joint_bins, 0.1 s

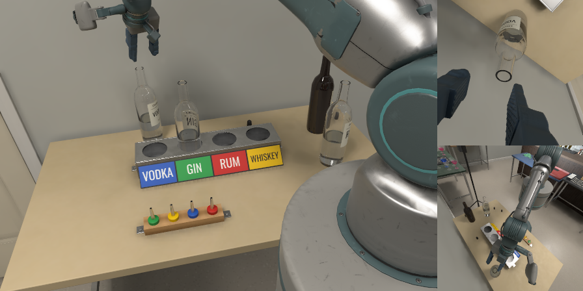R joints -23 62 55 -1 35 4, 812 335 329, 43 18 -89, -34 94 2, 49. Torso joints 364. Base. Camera -203 285 717, 79 -14 -60, -21 -98 -5

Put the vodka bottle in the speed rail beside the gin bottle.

128 129 126 128 129 128 139 128 128 128 128
